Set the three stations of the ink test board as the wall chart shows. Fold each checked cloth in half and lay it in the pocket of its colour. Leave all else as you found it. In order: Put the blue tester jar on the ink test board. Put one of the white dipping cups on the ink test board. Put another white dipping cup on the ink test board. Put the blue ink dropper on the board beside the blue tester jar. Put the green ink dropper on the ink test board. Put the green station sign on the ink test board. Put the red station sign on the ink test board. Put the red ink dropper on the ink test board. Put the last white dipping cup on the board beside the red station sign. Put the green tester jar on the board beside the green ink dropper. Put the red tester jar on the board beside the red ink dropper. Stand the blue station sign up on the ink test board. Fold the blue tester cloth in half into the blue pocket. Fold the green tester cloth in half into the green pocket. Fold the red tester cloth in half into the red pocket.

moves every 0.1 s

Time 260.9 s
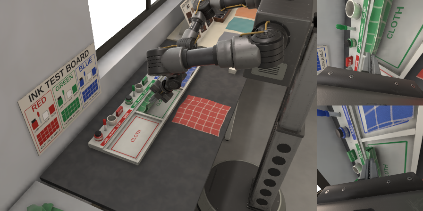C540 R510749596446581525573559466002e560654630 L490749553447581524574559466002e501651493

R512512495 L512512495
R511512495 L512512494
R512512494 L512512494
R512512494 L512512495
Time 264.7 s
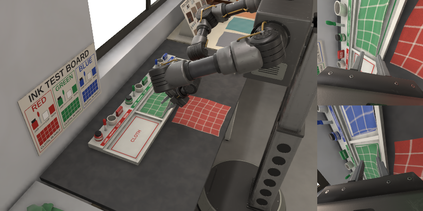C540 R529748588447581525573559466035e565666628 L509748545446581524573559466035e505663485

R510501496498500496500e498498498 L510500496498500496500
R517502493497500492507e494494496 L517501493497500492507
R525501490495500489500e491490495 L525502490495501489500e501500503
R532502487494500486505e490485496 L531502487494501486512e498492510
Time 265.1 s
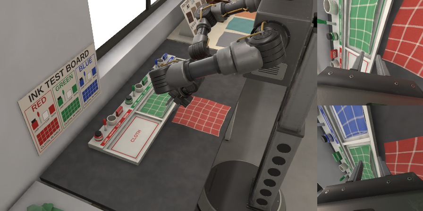C540 R536749585456588520579548463047e563664627 L516749542457588521579548463037e505664485

R538502485493500484500e488482496 L536502485492500484500e496484517
R540503484492501482503e487479495 L539502484491500482505e495478519
R541503484492501481500e490481497 L540503483491500482500e495480516
R541504484491501481500e497491502 L540505483491501482500e498489508
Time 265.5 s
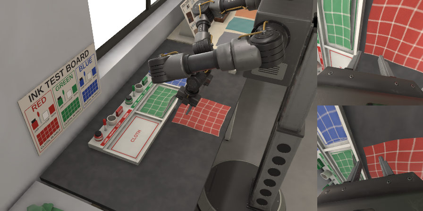C540 R551750578478597511588525459050e559657625 L531750535478597511588525459049e504658491

R540507483491500481500e504502506 L539508483491500481500e500501500
R537512484492500483500 L536512485492500483500
R531517487494500487500 L530516488494500487500
R522518490496500492500 L522518491496501492500
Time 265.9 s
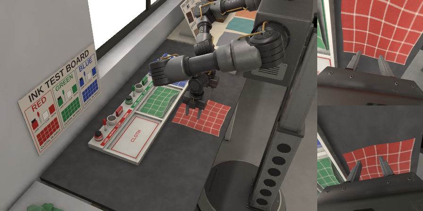C540 R565755573498600501590503457050e561660627 L544755530497600501590503457049e505660491

R515517493498500496500 L515517493498500496500
R509513496e509516500 L510513495
R506509498 L506509497
R503505499 L503505499
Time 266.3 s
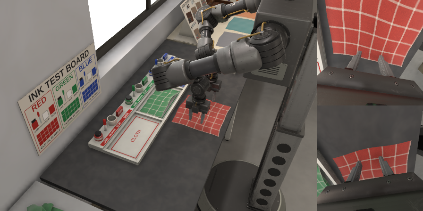C540 R568760571500600500590500457050e564666627 L548760528500600500590500457049e507665490

R501502500 L501503500
R501501500
hold
hold
hold
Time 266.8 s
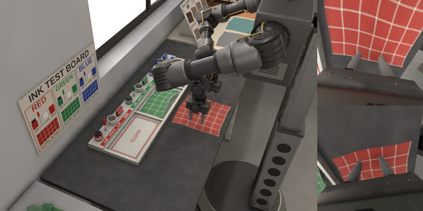C540 R569760571500600500590500457050e565667627 L548760528500600500590500457049e507666490

R500505500 L500505499
R501510499 L500509499
R501512499 L501512499
R500511499 L501511500
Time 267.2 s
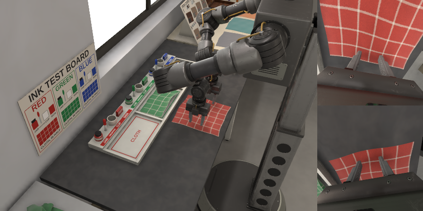C540 R569763571500600500590500457050e566669626 L548763528500600500590500457049e508668489

R500508500 L500509500
R501506500 L500505500
L500503500
R500501500
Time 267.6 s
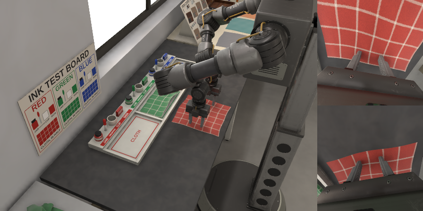C540 R569766571500600500590500457050e567670626 L548766528500600500590500457049e509669489

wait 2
R500500500
R500501500 L500501500
R500502500 L500502500
R500503500 L500503500
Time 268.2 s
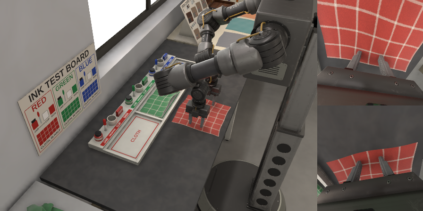C540 R569766571500600500590500457050e567670626 L548766528500600500590500457049e509670488

L500503500
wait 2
R500502500500501500500
R500502500500501500494 L500502500500501500495
hold
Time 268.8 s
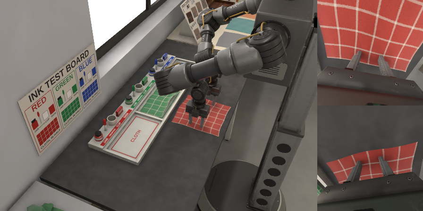C540 R569766571500600500590500457050e567670626 L548766528500600500590500457048e509670489

L500502500500500500495
hold
hold
hold
R500502500500500500495 L500502500500500500494
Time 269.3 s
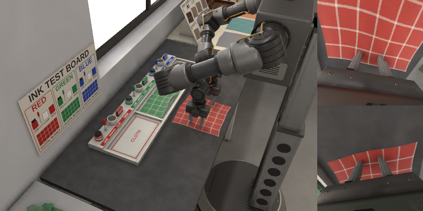C540 R569766571500600500590500456040e567670626 L548766528500600500590500457040e509670489

hold
hold
hold
R500502500500500500494 L500503500500500500494
hold
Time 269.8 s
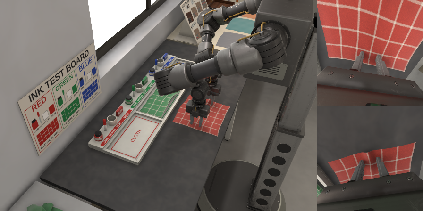C540 R569766571500600500590500457035e567670626 L548766528500600500590500457034e509670489

L500502500
hold
R500503500499500500495 L500502500500500500495
hold
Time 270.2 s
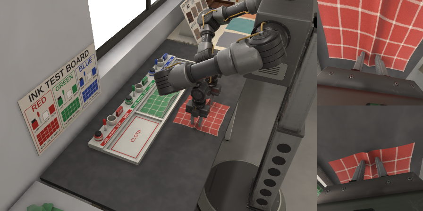C540 R569766571500600500590500457030e567670626 L548766528500600500590500457030e509670489

R500502501500500500500
hold
R500502500500500500494 L500503500501500500494
hold
